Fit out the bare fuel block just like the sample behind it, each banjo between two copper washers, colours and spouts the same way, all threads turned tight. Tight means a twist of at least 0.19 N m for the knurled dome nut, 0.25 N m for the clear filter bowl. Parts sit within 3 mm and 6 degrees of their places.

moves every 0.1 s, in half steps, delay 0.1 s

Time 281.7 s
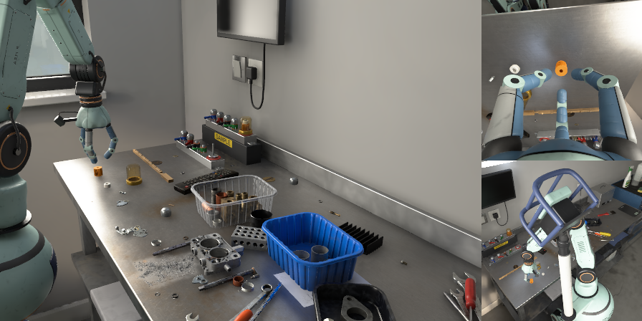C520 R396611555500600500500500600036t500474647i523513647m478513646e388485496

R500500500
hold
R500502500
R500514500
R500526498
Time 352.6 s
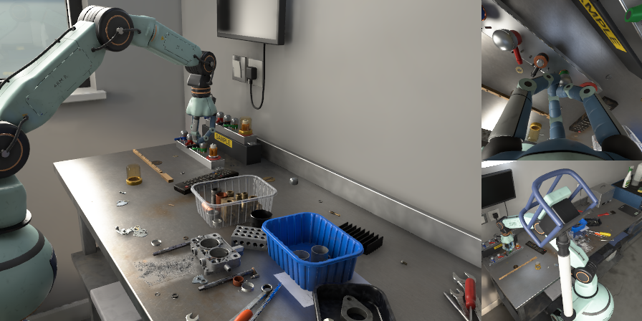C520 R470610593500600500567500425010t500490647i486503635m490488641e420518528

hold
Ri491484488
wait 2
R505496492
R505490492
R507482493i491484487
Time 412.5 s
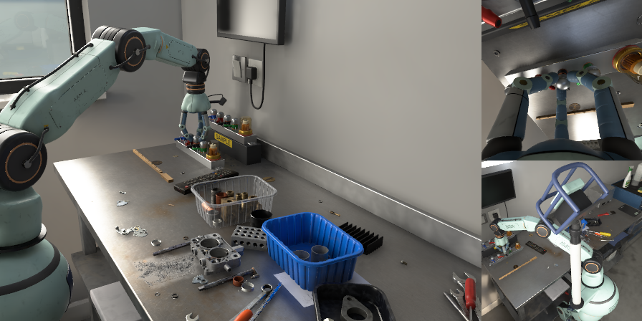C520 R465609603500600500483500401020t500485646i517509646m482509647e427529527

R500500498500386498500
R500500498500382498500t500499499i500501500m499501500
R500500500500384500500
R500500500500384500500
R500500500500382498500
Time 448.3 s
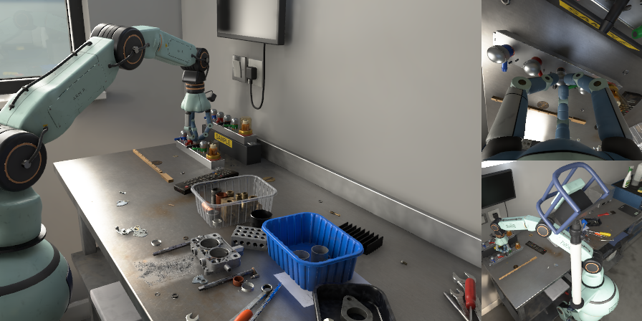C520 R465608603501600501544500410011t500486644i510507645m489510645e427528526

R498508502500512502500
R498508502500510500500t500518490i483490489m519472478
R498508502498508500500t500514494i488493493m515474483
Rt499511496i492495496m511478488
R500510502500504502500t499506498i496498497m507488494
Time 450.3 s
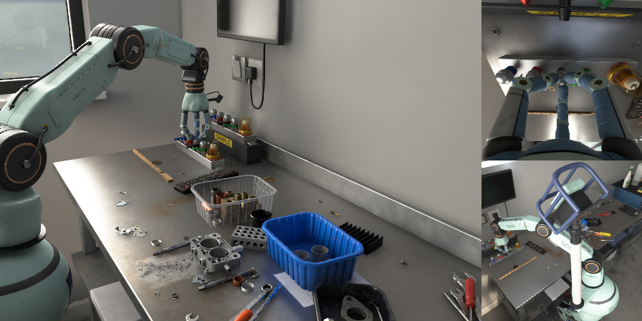C520 R464608603501600500505500400012t500486645i513506645m489509645e426528526

R500510500498514500500
R500510500498514500500t500503499i496501499
R500510502500514500500
R500510500500512500500
R500510500500512500500
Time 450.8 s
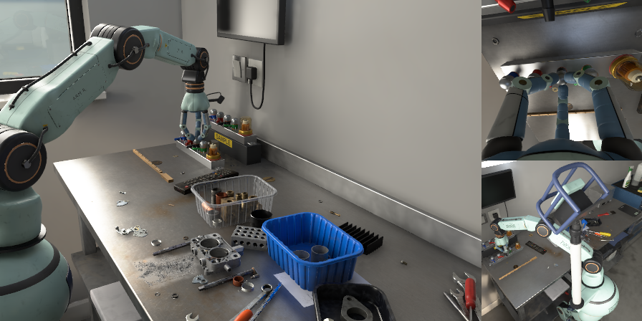C520 R464608603501600500492501400012t500486645i513506645m489509645e427528526

R500510500500514500500i495502499m500493499
R500510500498514502500
R500510500498514502500
R502510500500514500500
R502510500500514500500
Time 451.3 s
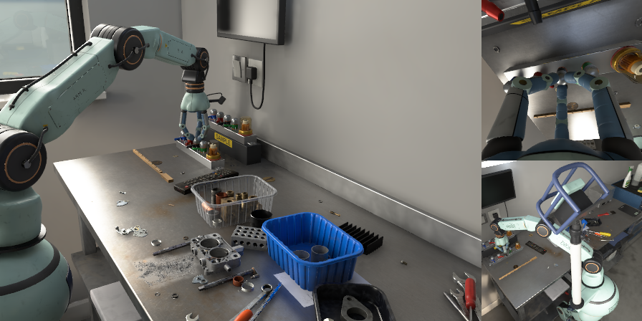C520 R464608603500600500480500402012t500486645i513506645m488507645e427528526

R500510500500512500500
hold
hold
R500504500
R500498500
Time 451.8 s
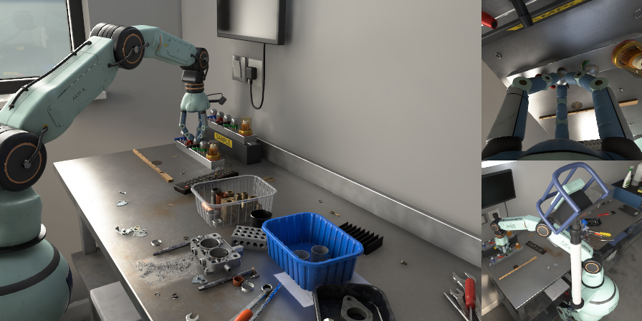C520 R464608603501600501473501404013t500486645i512507645m487508645e426528526

R500490500t500504498i496499499m502496499
R500484500i498498499m503498498
R500480500t500501500i497496498m506500498
R500480500t500501500i497496498m506500498
R500482500t500498503i501499502m500502502
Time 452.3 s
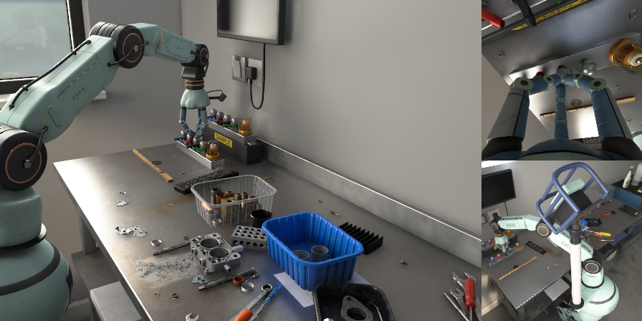C520 R464605603501600501473501404006t500490643i509506644m490504644e426527526

Rt500499503i501500503m499501503
Rt500500502m499501503
R500500500t500503501i498499502m502499502
Rt500505500i496498500m503498500
Rt500501500i500501500m499500500
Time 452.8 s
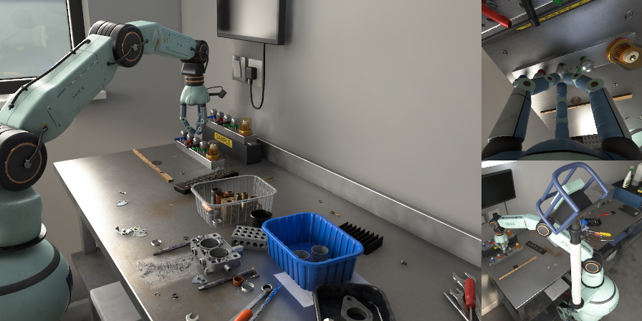C520 R464602603501600501473501404005t500489646i509505647m491505647e426526525

Rt500486500i512507500m488507500
Ri513507500
Ri511506500
Rm495503500
hold
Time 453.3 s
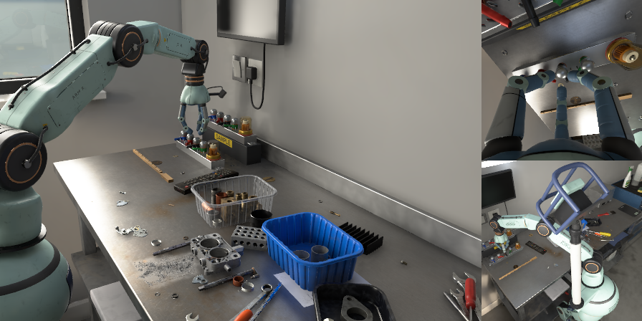C520 R464602603501600500473501404027t500478647i518510647m482511647e426526525

hold
hold
R500502500500490500500
R500506500500458500500
R500510500498428500500
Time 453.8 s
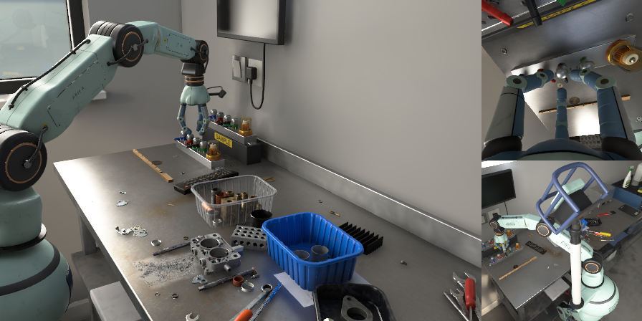C520 R464603603501600501480501402030t500477647i520512647m480512647e426526525

R500510500498418500500
R500510500500418500500
R500510500500414500500
R502510500500416500500
R502510500500418500500
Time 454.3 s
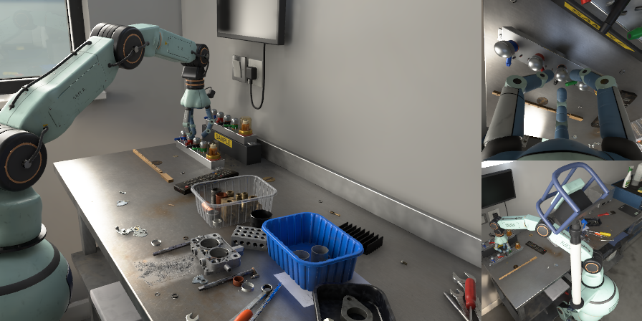C520 R464606603500600500555500417030t500477647i520512647m480512647e426528526

R500510500500416498500
R500510500500414498500
R500510500500414500500
R500510500500418500500
R500508500500428500500
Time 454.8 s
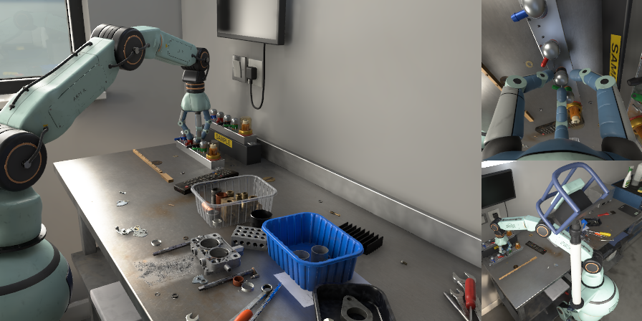C520 R464608603500600500598500482030t500477647i520512647m480512647e427528526

R500504500500458500500
hold
hold
Rt500503500i498499500m502499500
Rt500505500i495497500m504497500
Rt500505500m504497500
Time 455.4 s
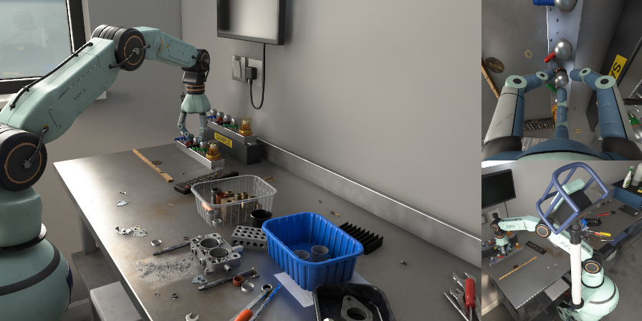C520 R464609603500600500600500508030t500477647i520512647m480512647e427529526

Rt500505500i495497500m505497500
Rt500501500i495497500m505498500
Rt500501499i499499499m501500499
Rt500506498i494496497m506497497
Rt500510496i489494494m511494494
Rt500513494i486492492m514492492
hold
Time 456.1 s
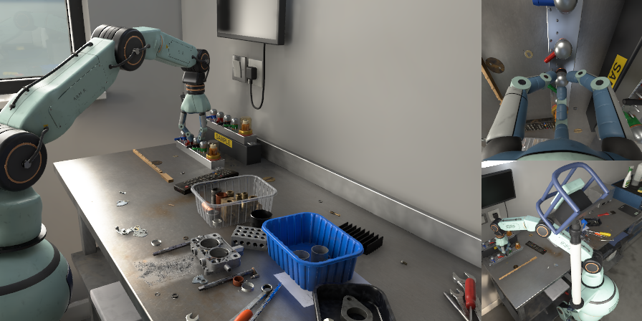C520 R464609603500600500600500508018t500483646i515508646m485509646e427529526

Rt500511495m513492493
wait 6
Rt500514493i483491490m516489490
Rt500522488i474485482m525484482
Rt500526484i469482476m530481476
Rt500526484
Rm530481476
hold
hold
R502498498500506500500
R502498498500512500500
R502500498500514500500
R502500500500514500500
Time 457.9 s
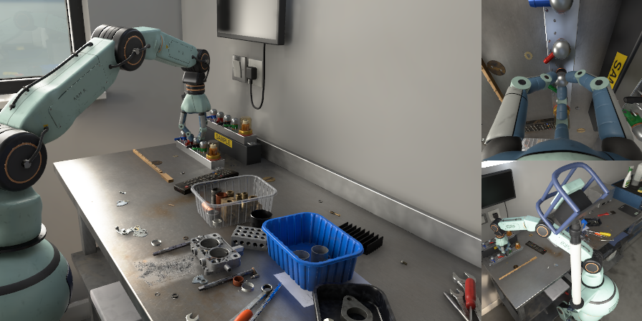C520 R464609603500600500600500502016t500483646i514507646m486509646e427529526

R500498500500514500500
R500498500500514500500i468484475m528480476
R502500500500514500500
R502500500500514500500
R502500500500514500500i467486476m527479477
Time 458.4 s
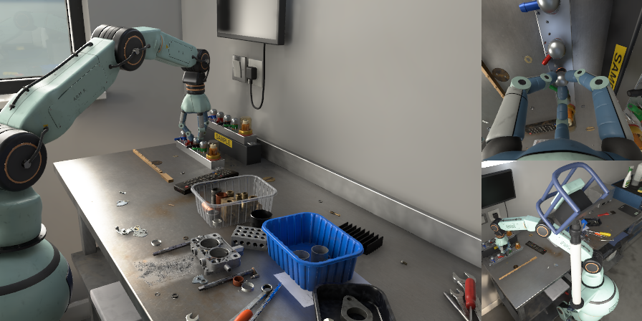C520 R464609603500600500599501490016t500484646i515506646m487509645e427529526

R502504500500514500500t500524485i470486477m527484479
R502508500498510500500t500517490i474489482m524486483
R502508500498508500500t500513494i479491487m519488487
R502508500500506500500t500509496i483494490m514491491
R502508500500504500500t500505499i488497495m509493495
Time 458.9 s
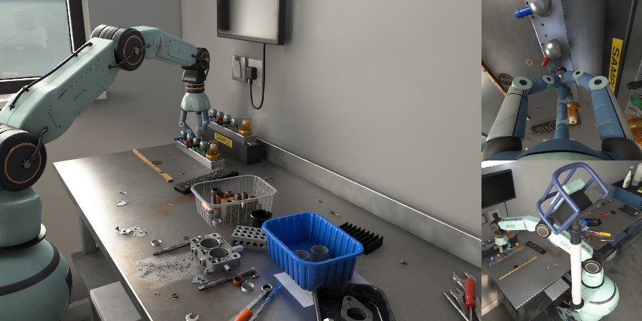C520 R464608603500600500598500480010t500489643i513504645m489508645e427529526

R502508500500504498500t500500501i493500498m504496498
R502508500498506498500t500500501i495501498m502497499
R502510500498510500500
R502510500500512500500
R502510500500514500500
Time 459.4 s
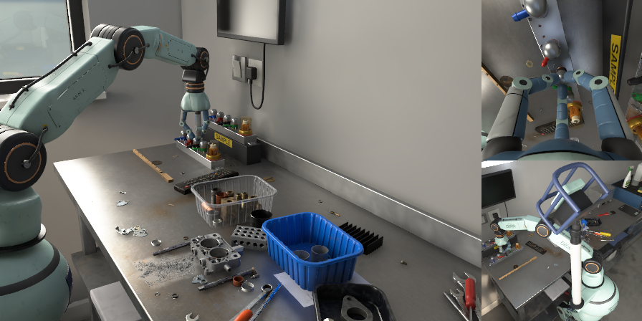C520 R464608603500600500597500474011t500487644i514504645m489508645e427528526

R502510500498514500500
R502510500498514500500i495500499
R502510500500514500500
R502510500500514500500
R502510500500514500500
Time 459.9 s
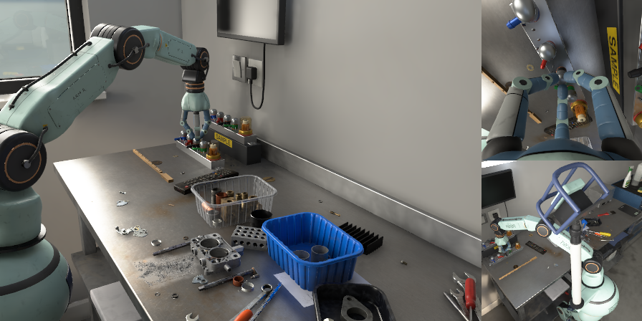C520 R464608603500600501592500462012t500486645i513504645m489508645e427528526

R502510500500514500500t500503499i496500499m501496499
R502510500498514500500
R502510500498514502500
R502510500500514502500
R502510500500514500500m500495499
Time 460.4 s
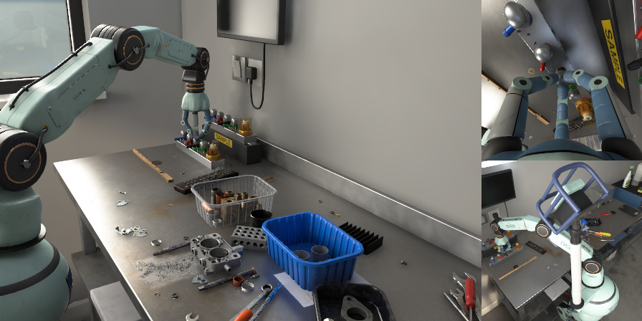C520 R464608603500600500587500450012t500486645i513504645m489509645e427528526

R502510500500514500500
R502510500498514500500
R502510500498516500500
R502510500500514500500
R502510500500514500500
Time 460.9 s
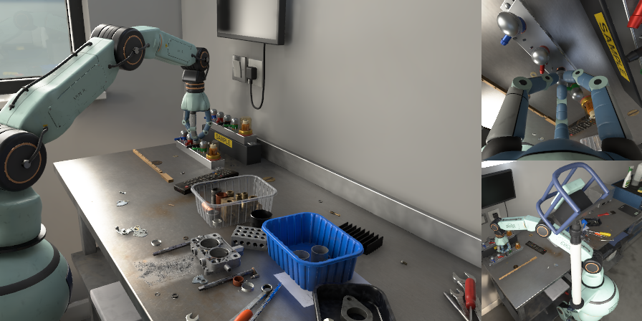C520 R464608603500600500579500439012t500486645i514503645m488508645e427528526

R502510500500514500500
R502510500498514500500t500504498i497502500m501495499
R502510498498514500500
R500510498500514500500
R502510500500514500500
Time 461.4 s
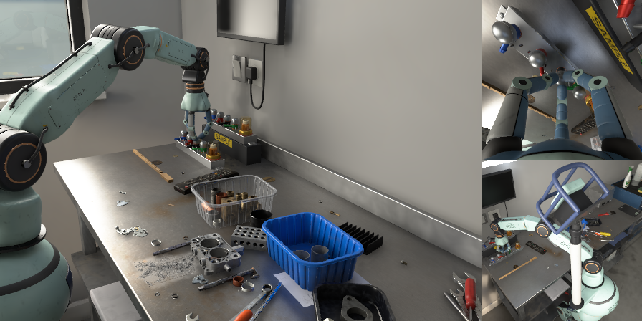C520 R464608603500600500571500430012t500486645i514503645m488508645e427528526

R502510500498516502500
R502510500498514502500
R502510500500514500500
R500510498500514500500
R502510500500514500500
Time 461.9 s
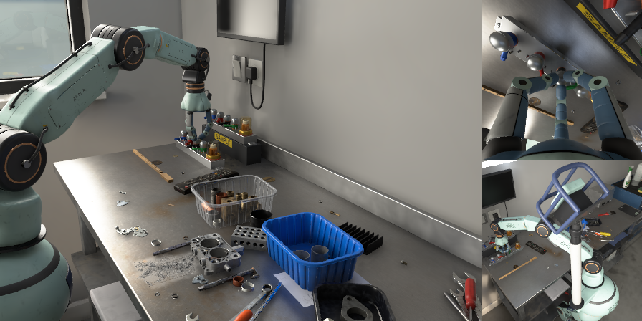C520 R464608603500600500561500421013t500486645i514504645m487507645e427528526

R502510500500514500500
R502508498500514500500
R502508498498514500500
R502510500498514500500m503497499
hold
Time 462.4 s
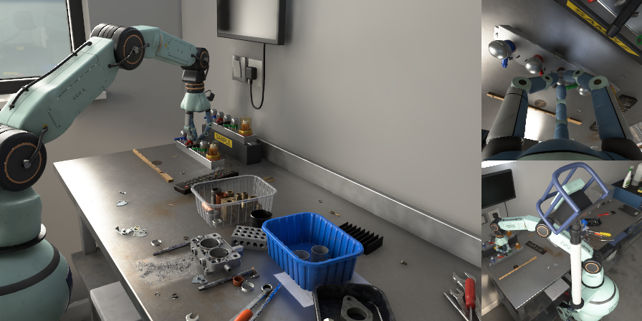C520 R464608603500600500550500414013t500486645i514504645m487507645e427528526

R502508498500504502500
hold
hold
R500504500
R500498500
R502490498
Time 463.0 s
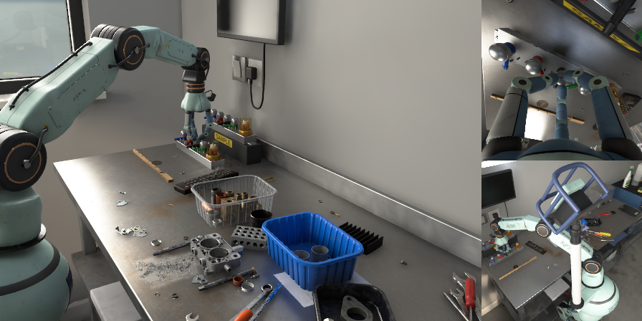C520 R464608603500600500548501412013t500486645i514504646m487507646e427528526

R500482498t500504499i497500499m504496498
R500480500t500500501i495499498m505499498
R500480500t500501501i494498498m505499498
R500484500t500498503i499500502m500501502
Rt500500503i500500503m499501503
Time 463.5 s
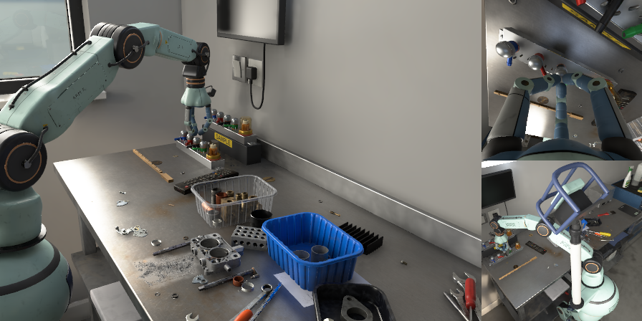C520 R465604603500600500548500412003t500489644i508505644m492504644e427527526

R500498500t500501502i500500502m500501503
Rt500504500i497498500m502499501
Rt500501500i499500500m500501500
Rt500486500i513507500m488507500
Rm488507500
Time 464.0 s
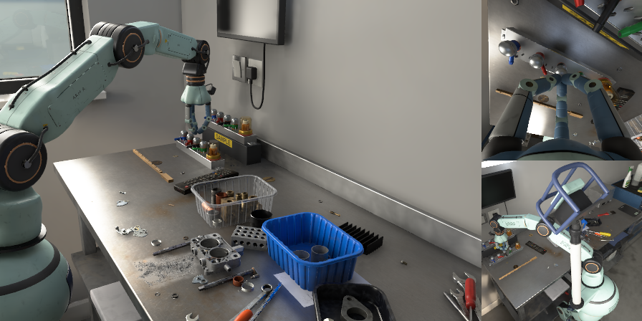C520 R465602603500600500548500412002t500491647i507504647m492505647e426527526

hold
hold
hold
hold
hold
R500502500500492500500
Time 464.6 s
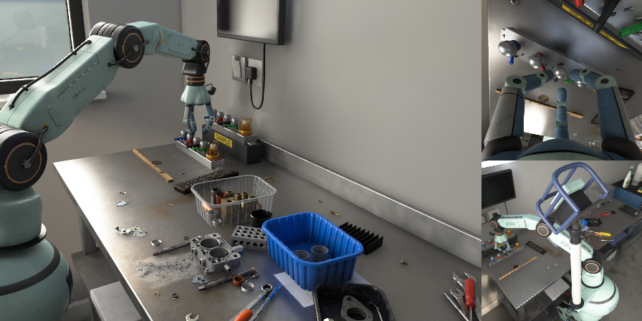C520 R465603603500600500548500412031t500477647i520511647m480512647e426527526

R498506500500470500500
R498510502500452498500
R498510502500446498500
R500512500500444500500
R500512500500444500500
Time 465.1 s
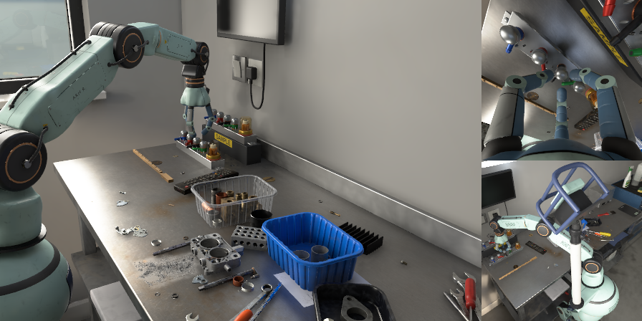C520 R464604603500600500572500430031t500477647i521511647m480512647e426527526

R500512500500446500500
R500510500500446500500
R500510500500446500500
R500512500500446498500
R500512500500446498500
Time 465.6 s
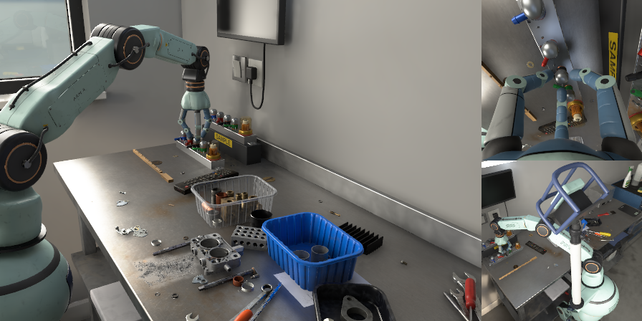C520 R464607603500600500597500476031t500477647i521511647m480512647e427528526

R500508500500454500500
R500504500498476500500
hold
R500500500500500500500
hold
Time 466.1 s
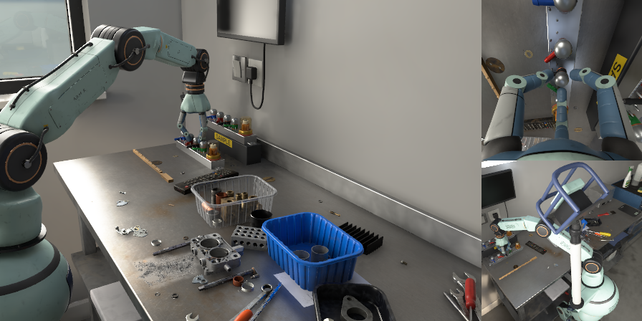C520 R464609603500600500600500507031t500477647i521511647m480512647e427529527

hold
Rt500505500i496498500m505497500
hold
Rt500505500i496498500
Rt500505500i495498500m505497500
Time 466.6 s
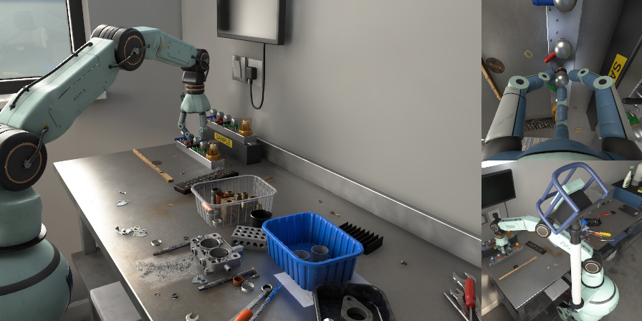C520 R464609603500600500600500507023t500481647i518510647m484510647e427529526

Rt500501500i495498500m505497500
Rt500501499i499500499m501499499
Rt500505497i495497497m506496496
Rt500510495i490494494m511493493
Rt500513495i486492493m515491492
Rt500512495
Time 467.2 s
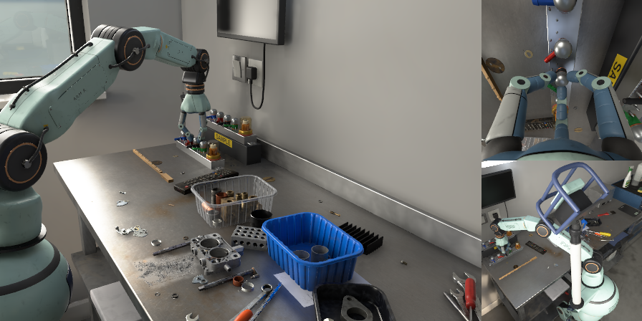C520 R464609603500600500600500507018t500483646i515508646m486509646e427529526

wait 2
Rt500514494i484491491m517489490
Rt500522488i475485482m527484481
Rt500526484i470482476m532481474
Rt500526484i470482476
R500502500t500526484i471484478
Rt500518490i477487484m524484482
Rt500514493i481490488m520486486
R500508500500506500500t500510496i486492492m515488490
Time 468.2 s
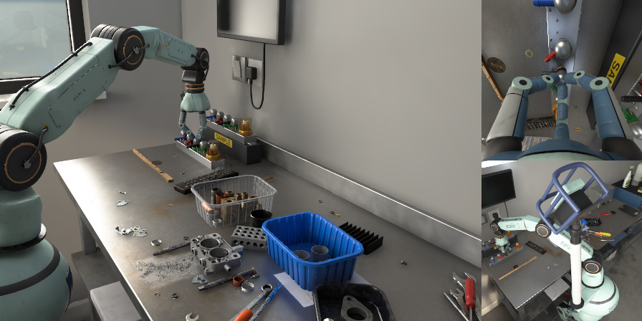C520 R464608603500600500600500507011t500487644i512506644m489508645e427528526

R500508500500512500500t500506498i491495496m510491494
R500508500500514500500t500502500i496499499m504494497
R500508500500514500500t500502500i497500500m503494498
R500508500500514500500t500502499i497500499
R500510502500514502500m502494498
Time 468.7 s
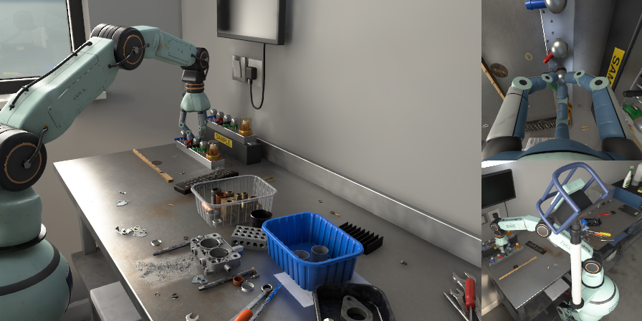C520 R464608603500600500600500496013t500485646i513506645m489508645e427528526

R500510502500514502500
R500508502500514500500i496501499
R500508500500514500500
R500508500500514500500
R500508502498514500500
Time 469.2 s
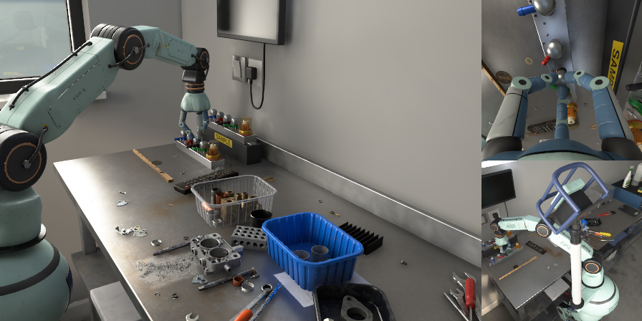C520 R464608603500600501599500484013t500485645i513506645m488508645e427528526

R500508502498514500500
R500510502500514500500i495502499m503493498
R500508500500514500500
R500508500500514502500
R500510502500514502500
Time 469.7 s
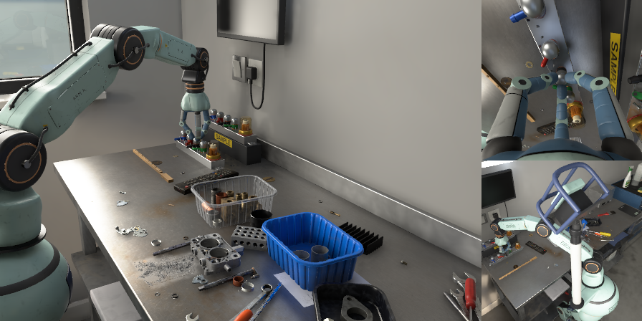C520 R464608603500600500596500471013t500485645i513507645m488507645e427528526

R500508502500514500500
R500508502500516500500
R500510502500514500500
R500510502500514500500
R500508502500514500500
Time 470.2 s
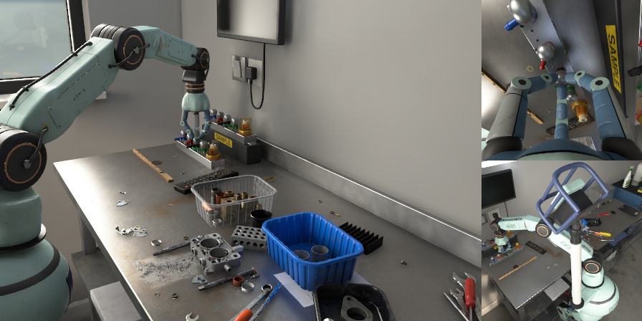C520 R464608603500600500591500459013t500485645i513507645m488508645e427528526

R500508502498514500500
R500510502498514500500t500504499i497499499m502493498
R500510502500514500500
R500508502500516500500
R500508502500516502500
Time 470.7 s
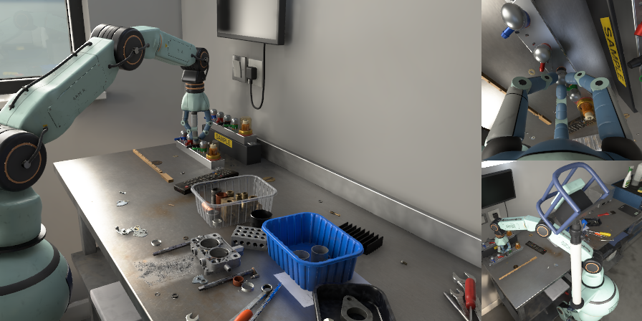C520 R464608603500600500585500447013t500485646i513508645m488506645e427528526

R500510502500514502500
R500510502500514500500i497498498m503496498
R500508502500514500500
R502508502500514500500
R502508502500514500500
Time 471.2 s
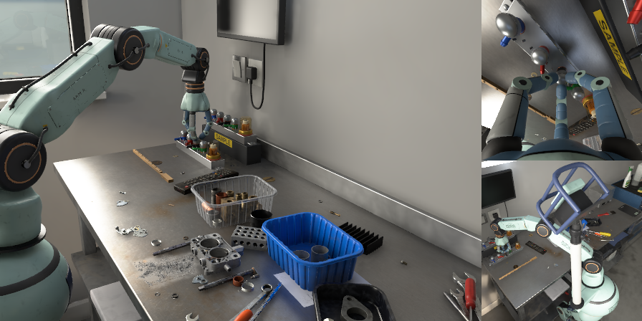C520 R464608603500600500577500437013t500485646i513507645m488507645e427528526

R502508502500514500500
R502508502500514500500
R500508502500514500500
R500508500500514500500
R502508500500514500500
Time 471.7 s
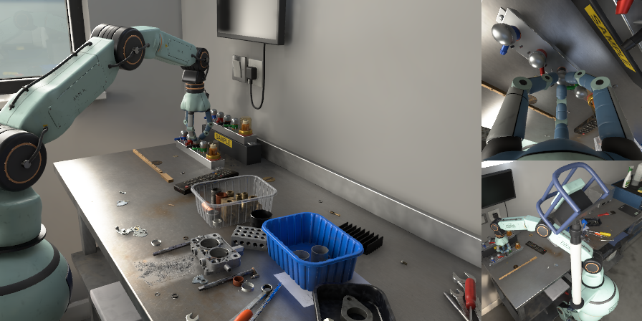C520 R464608603500600500569500427013t500485646i514507645m487507645e427528526

R502508502500514500500
R502508502498514500500
R502508500498514500500
R502508500500514500500
R502508500500516500500
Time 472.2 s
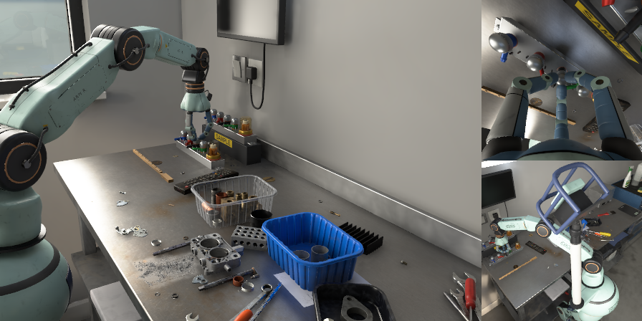C520 R464608603500600500559500419013t500485646i514506645m487507645e427529526

R502508500500516500500
R502508500500514500500
R502508500500512500500i495501499
R502508500500508500500
hold
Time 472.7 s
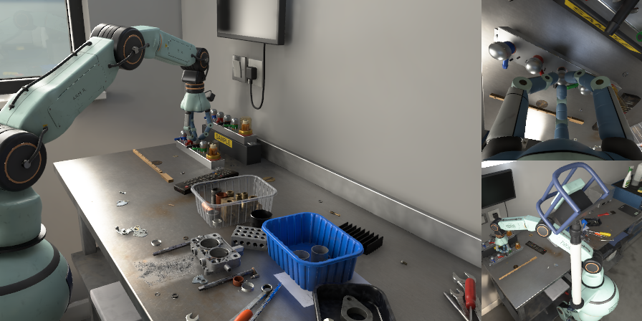C520 R464608603500600500548500412013t500485646i514506645m488507645e427528526

hold
R502502500
R502496500
R502490500
R500484500m504497498
R500480500t500502499i498498499m505500498
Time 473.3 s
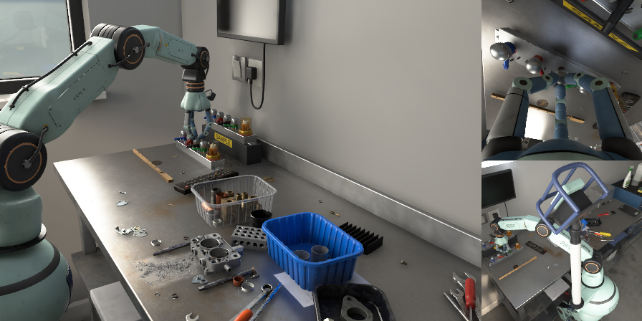C520 R464607603500600500548500412010t500487645i510507644m488504645e427528526

R500478500t500502499i497497499m505500499
R500484500t500497502i505501503m497504503
R500492500t500500502i501500503m499502503
Rm499501503
Rt500503501i497499501m502499501
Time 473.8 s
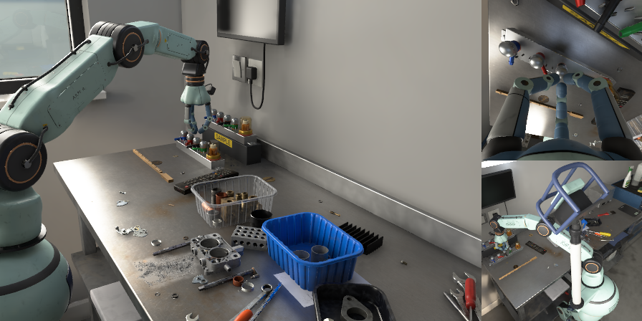C520 R464603603500600500548500412008t500487646i511506646m490505645e426527525

Rt500504500i496498500m503498500
Rt500504500i496497500m504498500
R500500500t500494500i505503500m494504500
Rt500485500i512507500m487507500
hold
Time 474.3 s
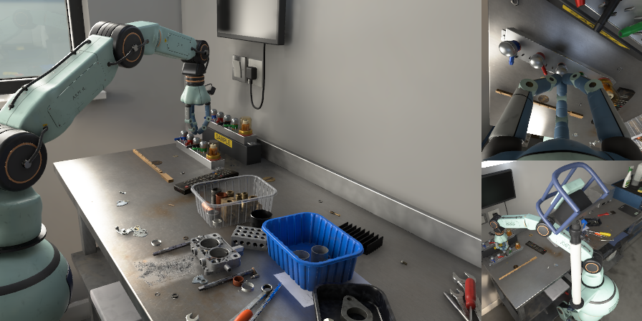C520 R464603603500600500548500412002t500491647i508505647m492505647e426527525

hold
Ri504502500
hold
hold
hold
R500502500500488500500
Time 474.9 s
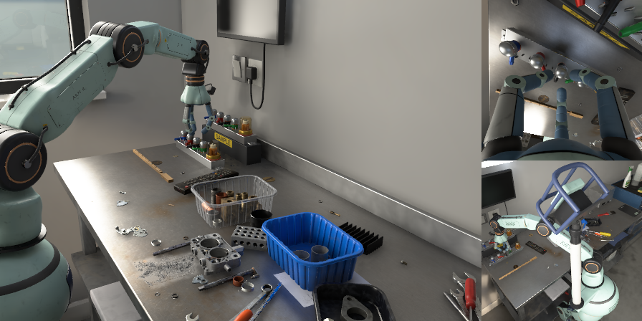C520 R464603603500600500548500412031t500476646i520512647m480511647e426527525

R500508500500464500500
R500512500500448500500
R500512500500444500500
R500512500500444500500
R500512500500444498500
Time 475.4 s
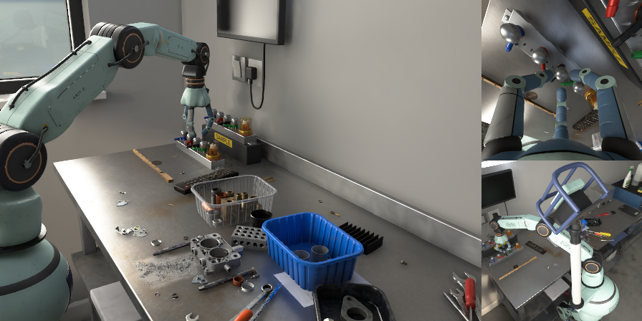C520 R464605603500600500574500433031t500476646i520512647m480511647e426527526

R500510500500446498500
R500510500500444500500
R500512500500446500500
R500510500500446500500
R500510500500446500500
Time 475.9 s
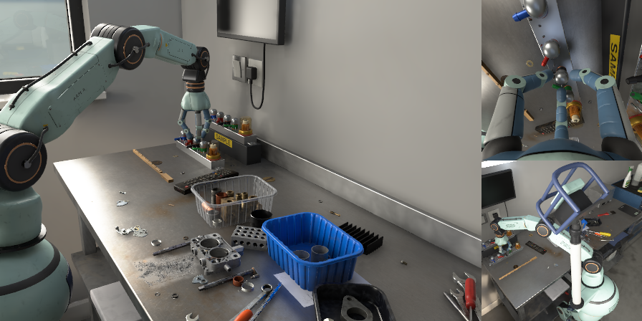C520 R464608603500600500598500480031t500476646i520512647m480511647e427528526

R500508500500462500500
R500504500500484500500
R500500500500496500500
R500500500
Rt500502500i498499500m502499500
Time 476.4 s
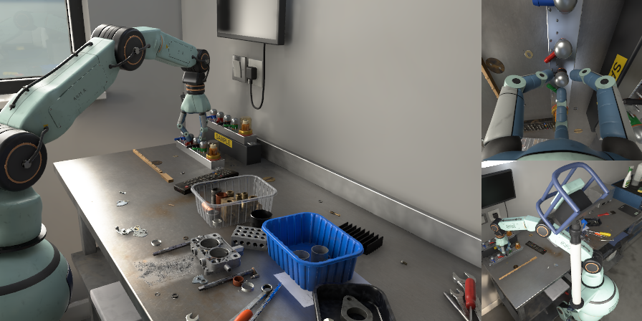C520 R464609603500600500600500508031t500476646i520512647m480511647e427528526

Rt500505500i496498500m504498500
Rm504498500
Rt500505500i496497500m504498500
Rt500505500i496497500m504498500
Rt500499500i496497500m504498500
Rt500502499i496498498m503498498
